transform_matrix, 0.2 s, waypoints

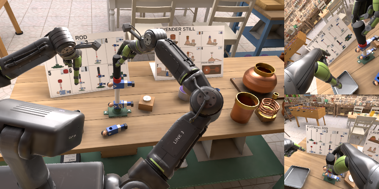R 573 -186 1075, -4 56 -82, 100 7 0, 14, tips 15 27 124, 16 69 125, 6 44 64, -10 42 57, -22 41 52. L 526 -30 1051, 0 0 -100, -100 0 0, 72, tips 15 12 123, 15 -106 124, 6 -44 74, -10 -40 66, -21 -39 60. Base. Camera -266 -178 1609, 76 -11 -65, -9 -99 6
right matrix: -0.058 0.998 -0.040 0.573 0.822 0.070 0.565 -0.186 0.566 0.000 -0.824 1.075; gripper: 0.014; thumb: 0.015 0.027 0.124; index: 0.016 0.069 0.125; middle: 0.006 0.044 0.064; ring: -0.010 0.042 0.057; little: -0.022 0.041 0.052
left matrix: 0.001 -1.000 -0.003 0.526 -1.000 -0.001 0.002 -0.030 -0.002 0.003 -1.000 1.051; gripper: 0.072; thumb: 0.015 0.012 0.123; index: 0.015 -0.106 0.124; middle: 0.006 -0.044 0.074; ring: -0.010 -0.040 0.066; little: -0.021 -0.039 0.060
base: 0.000 0.000 0.000

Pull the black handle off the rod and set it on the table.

right matrix: -0.062 0.997 -0.038 0.571 0.822 0.072 0.564 -0.186 0.566 0.003 -0.825 1.088; gripper: 0.000; thumb: 0.019 0.061 0.110; index: 0.020 0.037 0.112; middle: 0.006 0.044 0.063; little: -0.021 0.042 0.051
left matrix: 0.001 -1.000 -0.002 0.525 -1.000 -0.001 0.002 -0.030 -0.002 0.002 -1.000 1.052; index: 0.016 -0.106 0.124; ring: -0.010 -0.040 0.067
